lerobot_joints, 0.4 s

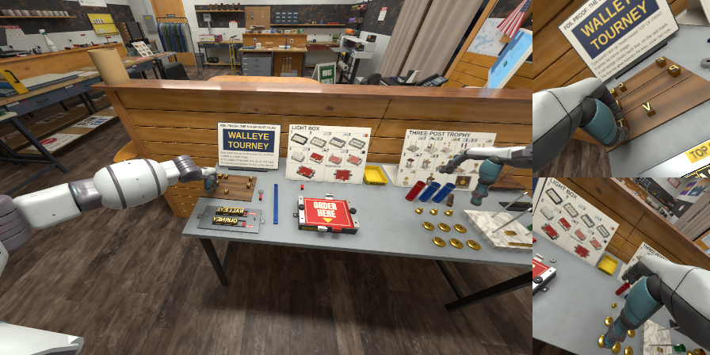R joints 25 73 -1 106 67 -72 17, 620 -559 292, 0 0 -100, 100 0 0, 119, tips 21 -14 152, 30 130 154, 6 130 155. L joints 69 59 -78 95 44 -49 50, 733 361 35, 0 0 -100, -100 -1 0, 8, tips 21 -37 153, 24 -77 155, 8 -54 91. Torso joints 551. Base. Head 7 42. Camera 134 10 688, 74 9 -67, 12 -99 0
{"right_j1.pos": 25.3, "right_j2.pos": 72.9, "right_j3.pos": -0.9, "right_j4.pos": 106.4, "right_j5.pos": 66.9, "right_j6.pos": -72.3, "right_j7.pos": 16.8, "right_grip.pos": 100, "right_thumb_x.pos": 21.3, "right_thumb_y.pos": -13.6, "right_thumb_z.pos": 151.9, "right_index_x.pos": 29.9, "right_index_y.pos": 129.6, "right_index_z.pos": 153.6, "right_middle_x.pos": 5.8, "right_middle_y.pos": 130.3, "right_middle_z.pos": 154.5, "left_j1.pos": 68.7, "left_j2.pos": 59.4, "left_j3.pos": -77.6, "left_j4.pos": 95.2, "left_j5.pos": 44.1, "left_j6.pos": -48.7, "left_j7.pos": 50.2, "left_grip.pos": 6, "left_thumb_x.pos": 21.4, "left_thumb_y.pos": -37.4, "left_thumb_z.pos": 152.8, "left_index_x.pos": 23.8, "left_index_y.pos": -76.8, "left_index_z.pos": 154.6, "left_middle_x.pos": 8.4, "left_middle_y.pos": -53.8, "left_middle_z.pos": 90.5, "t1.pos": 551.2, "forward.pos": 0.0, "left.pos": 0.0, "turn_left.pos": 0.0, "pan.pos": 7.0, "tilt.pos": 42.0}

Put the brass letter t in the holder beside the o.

{"right_j1.pos": 25.2, "right_j2.pos": 72.9, "right_j3.pos": -0.7, "right_j4.pos": 106.4, "right_j5.pos": 67.0, "right_j6.pos": -72.3, "right_j7.pos": 16.8, "right_grip.pos": 100, "right_thumb_x.pos": 21.2, "right_thumb_y.pos": -13.5, "right_thumb_z.pos": 151.9, "right_index_x.pos": 30.0, "right_index_y.pos": 129.5, "right_index_z.pos": 153.6, "right_middle_x.pos": 5.7, "right_middle_y.pos": 130.2, "right_middle_z.pos": 154.5, "left_j1.pos": 69.7, "left_j2.pos": 60.1, "left_j3.pos": -77.4, "left_j4.pos": 96.5, "left_j5.pos": 44.9, "left_j6.pos": -50.0, "left_j7.pos": 50.0, "left_grip.pos": 0, "left_thumb_x.pos": 22.4, "left_thumb_y.pos": -52.0, "left_thumb_z.pos": 149.0, "left_index_x.pos": 25.5, "left_index_y.pos": -63.2, "left_index_z.pos": 151.0, "left_middle_x.pos": 8.4, "left_middle_y.pos": -53.7, "left_middle_z.pos": 84.3, "t1.pos": 551.1, "forward.pos": -0.1, "left.pos": 0.2, "turn_left.pos": 0.0, "pan.pos": 7.0, "tilt.pos": 42.0}
